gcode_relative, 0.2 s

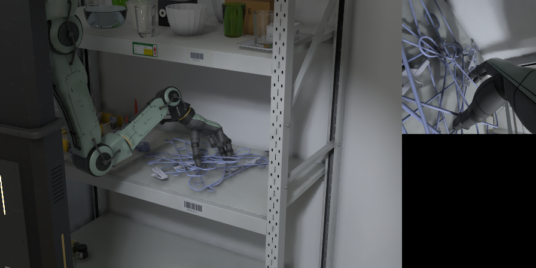R 549 -247 69, -23 -40 -89, 90 -43 -4, 105, tips 19 -5 149, 30 118 150, 8 120 150, -13 49 79. Base. Camera -1274 -1101 901, 84 41 -35, 44 -90 -1

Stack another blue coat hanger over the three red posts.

G91 G1 X0.0 Y0.0 Z0.0 A0.0 B0.0 C0.0 S98.0
M100 (thumb) 0.2 2.2 0.1
M100 (index) -0.1 -4.2 0.0
M100 (middle) -0.1 -4.3 0.0
